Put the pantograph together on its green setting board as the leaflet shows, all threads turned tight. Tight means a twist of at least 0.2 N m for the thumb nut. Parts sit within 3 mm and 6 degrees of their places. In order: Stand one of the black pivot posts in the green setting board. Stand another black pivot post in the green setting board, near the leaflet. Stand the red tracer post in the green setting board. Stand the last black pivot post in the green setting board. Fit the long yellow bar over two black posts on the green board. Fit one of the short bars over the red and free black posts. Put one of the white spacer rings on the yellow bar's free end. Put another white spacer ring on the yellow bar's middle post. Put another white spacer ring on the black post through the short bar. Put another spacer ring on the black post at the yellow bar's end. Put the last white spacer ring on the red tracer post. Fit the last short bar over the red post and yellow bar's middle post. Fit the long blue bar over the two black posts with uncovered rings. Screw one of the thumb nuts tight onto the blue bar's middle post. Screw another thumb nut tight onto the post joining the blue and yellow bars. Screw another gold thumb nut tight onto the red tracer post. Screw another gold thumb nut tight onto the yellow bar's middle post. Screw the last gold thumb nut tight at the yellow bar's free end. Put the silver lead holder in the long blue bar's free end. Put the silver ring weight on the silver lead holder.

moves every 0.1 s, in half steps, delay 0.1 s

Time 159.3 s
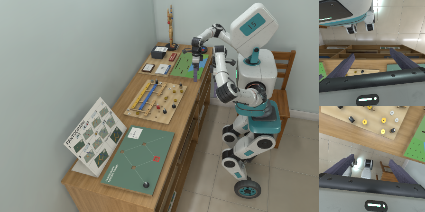C541 R544783649500600500519500598128e587728710 L566759573500600500481500402128e563705499

hold
R500496500 L500496500
R500484500e500484500 L500484500e500484500
R500468500e500468500 L500468500e500466500
R500456500e500458500 L500456500e500458500
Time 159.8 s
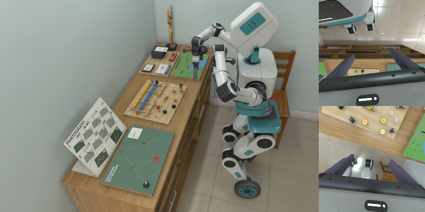C541 R544781649500600500519500598128e587726710 L566756573500600500481500402128e563704499

R500450500e499454498 L500450500e501456502
R500450500e499454498 L500450500e501456502
R500456500e500456500 L500456500e500458500
R500462500e500460500 L500462500e500460500
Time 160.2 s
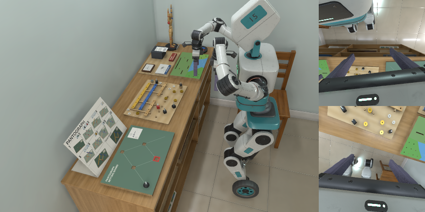C541 R544770649500600500519500598128e587716709 L566745573500600500481500402128e564694500

R500462500e500462500 L500462500e500460500
R500460500e500460500 L500460500e500460500
R500460500e500460500 L500460500e500460500
R500466500e500462500 L500466500e499462498
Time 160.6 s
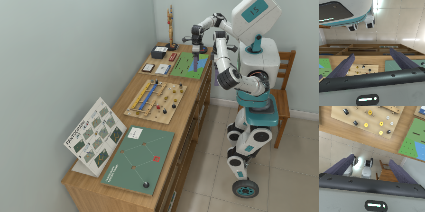C541 R544761649500600500519500598128e587707709 L566736573500600500481500402128e564685500

R500478500e499468503 L500478500e499466498
R500490500 L500490500e499482498
R500498500 L500498500
hold
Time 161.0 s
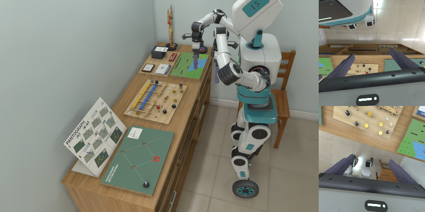C541 R544757649500600500519500598128e587701710 L566732573500600500481500402128e563678499

hold
hold
B500500501
B502500506
B504500515
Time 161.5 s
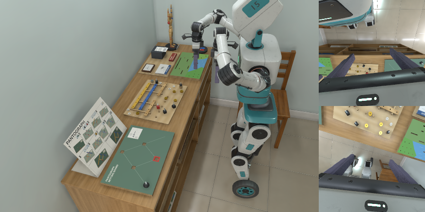C541 R543757649500600500518500598128e586701709 L566732573500600500482500402128e564678499

B507500526
R499500498 L499500498 B510500536
B513501545
R499500498 B515501553
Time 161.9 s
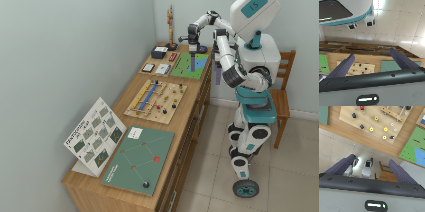C541 R536757641500600500510500600128e575701706 L565732567500600500490500400128e568678494

B516501560
R499500498 B518501566
B519501571
L499500498 B520501575
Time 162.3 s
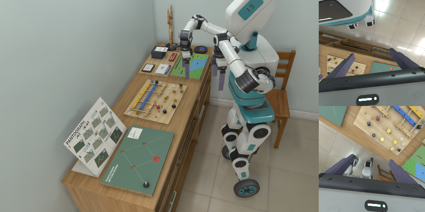C541 R521757620500600500491500600128e549701693 L564732554500600500510500400128e580678484

R499500498 B521502577
L502500499 B522502578
B521501577
B520501575
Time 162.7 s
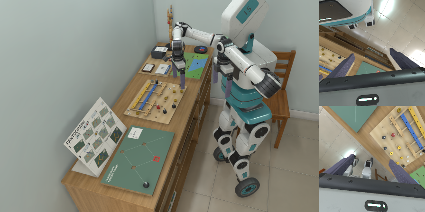C541 R508757592500600500467500594128e518701669 L566732537500600500533500406128e599679473

B519501571
B518501567
B517501561
B515501554
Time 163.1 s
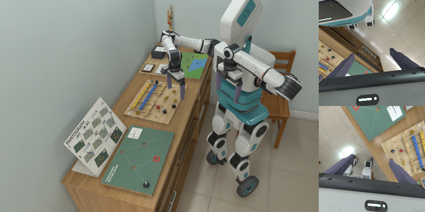C541 R503757562500600500446500584128e492701635 L572732522500600500554500416128e622679468

R501500502 B513501546
B510501537
R499500503 B507500527
L498500501 B504500517
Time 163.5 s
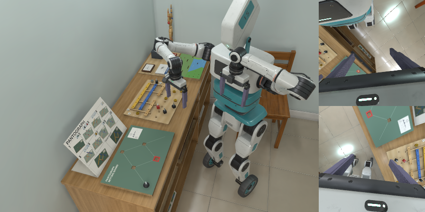C541 R504757547500600500437500577128e485701620 L576732516500600500563500423128e631679467

B502500508
hold
hold
hold
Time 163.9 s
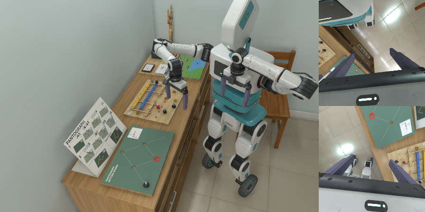C541 R504757545500600500435500576128e483701616 L577732515500600500565500424128e633679467

B500500498
B500500493
B501500486
B501500479
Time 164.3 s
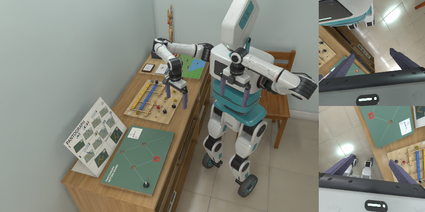C541 R503757546500600500436500577128e483701617 L576732515500600500564500423128e632679467

R498500501 B501500473
B500500467
B501500461
R501500502 B501500456
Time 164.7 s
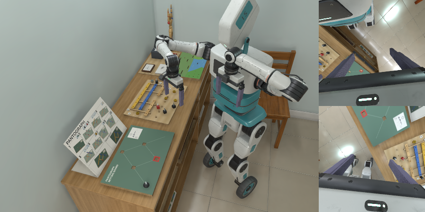C541 R500757556500600500443500582128e486701627 L569732518500600500557500418128e622679465

L498500501 B501500451
B501500446
B501500442
B501500438
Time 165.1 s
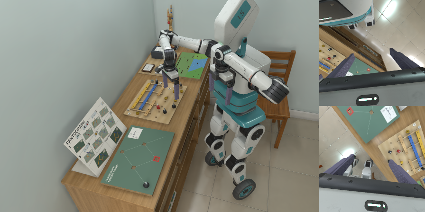C541 R496757573500600500457500590128e493701644 L559732525500600500543500410128e603678464

B502500433
B502500429
R499500503 L498500501 B502500426
B501500424
